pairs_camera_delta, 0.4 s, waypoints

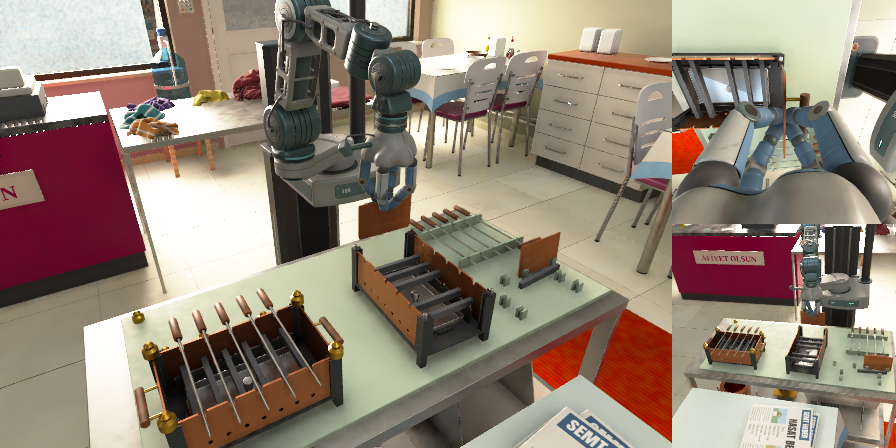R 104 -48 914, 0 84 54, 33 -51 79, 4, tips 0 -11 156, 12 0 156, 0 12 157, -11 0 157. Base. Camera 623, -3 -87 -49

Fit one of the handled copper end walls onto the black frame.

position x=+0 y=+37 z=+20 rotation rx=-0.9 ry=+0.2 rz=-0.3 grip=-4 thumb thumb_x=+0 thumb_y=+12 thumb_z=-7 index index_x=-21 index_y=+0 index_z=-14 middle middle_x=+0 middle_y=-22 middle_z=-14 ring ring_x=+23 ring_y=+0 ring_z=-15 | base forward=+0 left=+0 turn_left=+0.0
